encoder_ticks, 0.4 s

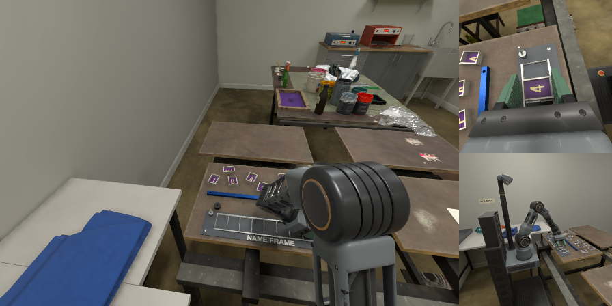R joints -18 25 122 -56 69 -34, 423 -39 49, 1 -81 -58, -100 -1 0, 52. Torso joints 386. Base. Head 9 37. Camera 26 179 628, 78 12 -61, 15 -99 0
1848,2331,3434,1407,2837,1664,52,386,0,0,2048,2146,2475

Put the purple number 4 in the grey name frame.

1846,2339,3434,1400,2830,1669,50,386,0,0,2048,2145,2475
